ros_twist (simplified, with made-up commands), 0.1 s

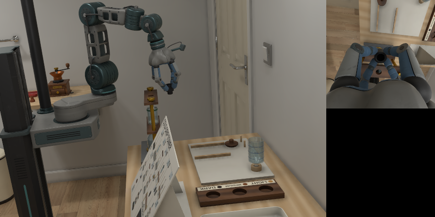R 479 -141 309, 18 -6 -98, -72 -69 -9, 28, tips 0 -24 157, 23 0 157, 0 23 157, -24 0 157. Base. Camera 177 -1686 692, 16 94 -29, 98 -20 -8

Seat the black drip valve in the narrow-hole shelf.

twist: {linear: {x: -0.189, y: 0.023, z: 0.044}, angular: {x: 0.08, y: -0.02, z: -0.34}}
gripper: {position: 0.014}
thumb: {thumb_x: 0.000, thumb_y: 0.000, thumb_z: 0.000}
index: {index_x: 0.000, index_y: 0.000, index_z: 0.000}
middle: {middle_x: 0.000, middle_y: 0.000, middle_z: 0.000}
ring: {ring_x: 0.000, ring_y: 0.000, ring_z: 0.000}
cmd_vel: {linear: {x: 0.000, y: 0.000}, angular: {z: 0.00}}
